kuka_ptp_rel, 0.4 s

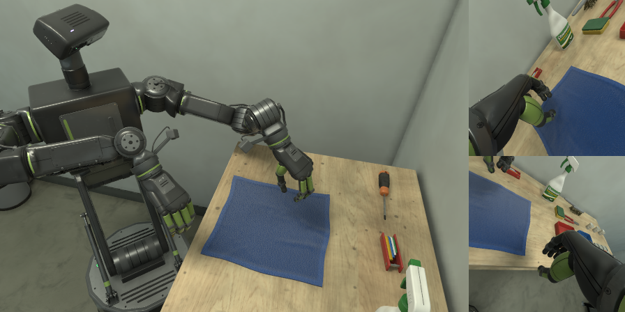R joints 108 6 -93 87 -106 72 -114, 504 110 1041, 1 1 -100, 93 36 1, 28, tips 15 25 124, 21 67 125, 4 68 125, -12 69 122, -28 71 109. L joints 66 50 -32 90 43 -99 35, 570 400 1044, 1 2 -100, -93 -37 -1, 27, tips 15 -26 124, 23 -68 125, 6 -67 124, -10 -40 65, -22 -39 59. Torso joints 379. Camera 1014 -14 1655, -68 37 -63, 49 87 -1

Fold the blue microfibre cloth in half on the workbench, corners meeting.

R: PTP_REL {A1 -4.65, A2 -4.67, A3 -0.79, A4 -7.82, A5 -0.55, A6 -7.21, A7 -10.51}
R: GRIP(27.7)
R: SET_index({index_x 0.0, index_y 1.2, index_z 0.4})
L: PTP_REL {A1 5.97, A2 -13.60, A3 -6.57, A4 -21.54, A5 -13.04, A6 7.58, A7 4.28}
L: GRIP(29.3)
L: SET_thumb({thumb_x 0.1, thumb_y 2.9, thumb_z 1.1})
L: SET_index({index_x 0.0, index_y -0.6, index_z 1.0})
L: SET_middle({middle_x -0.1, middle_y -1.9, middle_z 0.9})
